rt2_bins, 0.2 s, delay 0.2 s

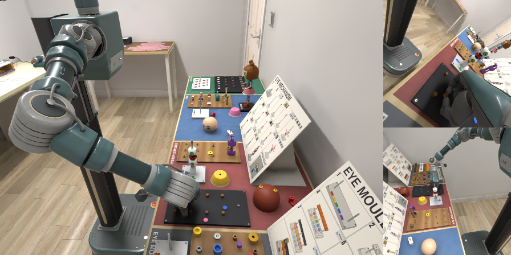R 394 -363 2, 12 1 -99, -9 100 0, 2, tips 18 34 106, 18 57 108, 7 44 67, -10 41 60, -22 41 54. Base. Camera 473 -872 615, -8 85 -52, 100 8 -4

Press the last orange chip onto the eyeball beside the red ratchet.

0 131 133 134 123 156 119 254 128 128 128 128 128 128 128 128 128 128 128 128 128 128 128 128 128 128
